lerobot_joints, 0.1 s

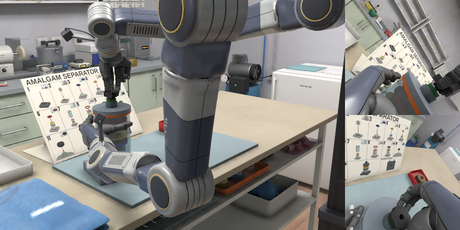R joints -4 78 -75 54 36 -106 104, 605 -32 261, 0 0 -100, 58 -81 0, 36, tips 14 21 124, 24 73 125, 6 71 125, -10 43 56, -22 42 51. L joints -15 14 4 59 132 -30 -42, 600 -14 180, 34 -93 11, -94 -34 0, 96, tips 15 18 120, 21 -110 122, 4 -112 122, -12 -113 118, -28 -110 98. Torso joints 735. Base. Camera -280 663 515, 65 -70 -28, -73 -68 0
{"right_j1.pos": -4.1, "right_j2.pos": 78.1, "right_j3.pos": -75.1, "right_j4.pos": 54.4, "right_j5.pos": 35.7, "right_j6.pos": -106.0, "right_j7.pos": 103.8, "right_grip.pos": 37, "right_thumb_x.pos": 13.9, "right_thumb_y.pos": 21.0, "right_thumb_z.pos": 124.2, "right_index_x.pos": 23.6, "right_index_y.pos": 72.5, "right_index_z.pos": 125.0, "right_middle_x.pos": 6.0, "right_middle_y.pos": 71.4, "right_middle_z.pos": 124.9, "right_ring_x.pos": -10.5, "right_ring_y.pos": 43.3, "right_ring_z.pos": 55.7, "right_little_x.pos": -22.1, "right_little_y.pos": 41.9, "right_little_z.pos": 51.1, "left_j1.pos": -14.6, "left_j2.pos": 14.3, "left_j3.pos": 3.5, "left_j4.pos": 59.4, "left_j5.pos": 132.5, "left_j6.pos": -30.0, "left_j7.pos": -41.8, "left_grip.pos": 100, "left_thumb_x.pos": 14.8, "left_thumb_y.pos": 18.3, "left_thumb_z.pos": 119.9, "left_index_x.pos": 20.9, "left_index_y.pos": -110.1, "left_index_z.pos": 122.4, "left_middle_x.pos": 3.6, "left_middle_y.pos": -112.4, "left_middle_z.pos": 121.8, "left_ring_x.pos": -12.4, "left_ring_y.pos": -112.9, "left_ring_z.pos": 118.3, "left_little_x.pos": -28.3, "left_little_y.pos": -109.6, "left_little_z.pos": 98.0, "t1.pos": 734.7, "forward.pos": 0.0, "left.pos": 0.0, "turn_left.pos": 0.0}

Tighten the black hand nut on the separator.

{"right_j1.pos": 7.0, "right_j2.pos": 77.1, "right_j3.pos": -78.7, "right_j4.pos": 70.2, "right_j5.pos": 36.9, "right_j6.pos": -93.4, "right_j7.pos": 84.8, "right_grip.pos": 42, "right_thumb_x.pos": 13.9, "right_thumb_y.pos": 18.1, "right_thumb_z.pos": 124.2, "right_index_x.pos": 24.6, "right_index_y.pos": 75.5, "right_index_z.pos": 125.0, "right_middle_x.pos": 6.0, "right_middle_y.pos": 74.3, "right_middle_z.pos": 124.9, "right_ring_x.pos": -10.7, "right_ring_y.pos": 43.6, "right_ring_z.pos": 55.4, "right_little_x.pos": -21.4, "right_little_y.pos": 41.1, "right_little_z.pos": 50.8, "left_j1.pos": -14.6, "left_j2.pos": 14.3, "left_j3.pos": 3.5, "left_j4.pos": 59.4, "left_j5.pos": 132.5, "left_j6.pos": -29.9, "left_j7.pos": -41.8, "left_grip.pos": 100, "left_thumb_x.pos": 14.9, "left_thumb_y.pos": 18.1, "left_thumb_z.pos": 119.1, "left_index_x.pos": 21.0, "left_index_y.pos": -114.6, "left_index_z.pos": 120.1, "left_middle_x.pos": 3.6, "left_middle_y.pos": -112.4, "left_middle_z.pos": 121.7, "left_ring_x.pos": -13.3, "left_ring_y.pos": -113.0, "left_ring_z.pos": 118.5, "left_little_x.pos": -28.3, "left_little_y.pos": -110.1, "left_little_z.pos": 98.0, "t1.pos": 734.6, "forward.pos": 0.0, "left.pos": -0.1, "turn_left.pos": 0.0}
